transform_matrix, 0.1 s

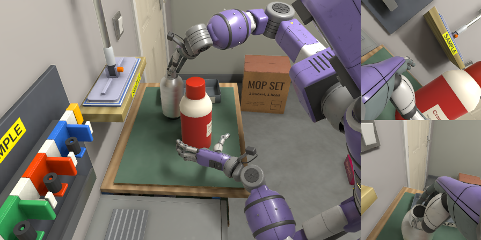R 507 -503 1069, 50 -7 -87, -15 -99 0, 30, tips 16 24 124, 22 69 125, 3 70 125, -12 63 122. L 419 -256 945, 12 -99 0, -99 -12 0, 96, tips 15 36 106, 21 -130 107, 4 -131 108, -13 -131 105. Base. Camera 494 434 1575, -1 -78 -63, -100 5 -5
right matrix: 0.856 -0.146 0.496 0.507 -0.129 -0.989 -0.070 -0.503 0.501 -0.004 -0.866 1.069; gripper: 0.030; thumb: 0.016 0.024 0.124; index: 0.022 0.069 0.125; middle: 0.003 0.070 0.125; ring: -0.012 0.063 0.122
left matrix: -0.004 -0.993 0.117 0.419 -0.001 -0.117 -0.993 -0.256 1.000 -0.004 -0.001 0.945; gripper: 0.096; thumb: 0.015 0.036 0.106; index: 0.021 -0.130 0.107; middle: 0.004 -0.131 0.108; ring: -0.013 -0.131 0.105
base: 0.000 0.000 0.000

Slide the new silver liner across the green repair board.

right matrix: 0.860 -0.146 0.489 0.509 -0.130 -0.989 -0.067 -0.504 0.493 -0.005 -0.870 1.064; gripper: 0.016; thumb: 0.021 0.064 0.107; index: 0.020 0.043 0.116; middle: 0.005 0.056 0.120
left matrix: -0.003 -0.993 0.117 0.419 -0.001 -0.117 -0.993 -0.256 1.000 -0.003 0.000 0.945; thumb: 0.014 0.037 0.106
